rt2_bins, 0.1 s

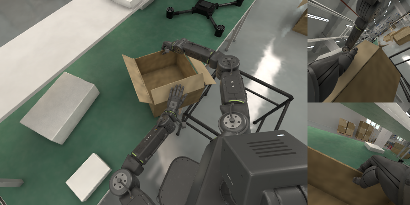R 566 -653 169, 37 13 -92, 70 -69 18, 1, tips 13 31 104, 18 43 106, 4 44 105, -10 44 103, -23 45 92. L 319 -341 197, 0 -57 -82, -18 81 -56, 25, tips 47 -87 62, 23 -121 81, 4 -129 86, -14 -123 81, -34 -105 70. Camera 229 63 979, 24 -39 -89, -89 -46 -4

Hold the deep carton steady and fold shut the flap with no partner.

0 128 128 128 128 128 128 255 128 128 128 128 128 128 128 128 128 128 128 128 128 128 128 131 126 122 131 129 127 175 128 128 128 128 128 128 128 128 128 128 128 128 128 128 128
